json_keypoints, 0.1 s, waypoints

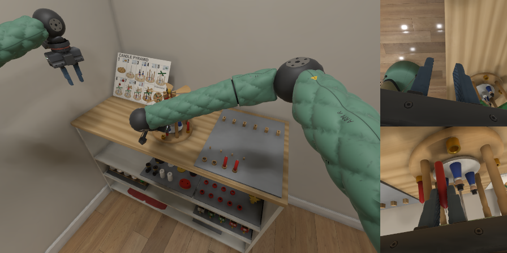R 735 257 108, 69 -16 -71, 23 97 0, 12. L 715 630 320, 0 0 -100, 88 -47 0, 31. Base. Head 11 40. Camera 147 26 641, 75 15 -65, 19 -98 0
{"right": {"points": [652.2, 277.0, 192.9, 731.0, 241.6, 108.0, 738.4, 273.0, 107.9]}, "left": {"points": [715.3, 630.4, 440.1, 737.9, 618.1, 320.1, 692.5, 642.2, 320.1]}, "base": [0.0, 0.0, 0.000], "head": [0.196, 0.695]}

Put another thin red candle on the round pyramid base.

{"right": {"points": [662.0, 303.2, 176.8, 742.6, 274.3, 92.1, 747.2, 294.1, 92.2]}, "left": {"points": [715.2, 629.9, 440.9, 737.8, 617.2, 321.0, 692.4, 641.3, 320.9]}, "base": [0.1, 0.1, 0.001], "head": [0.184, 0.696]}
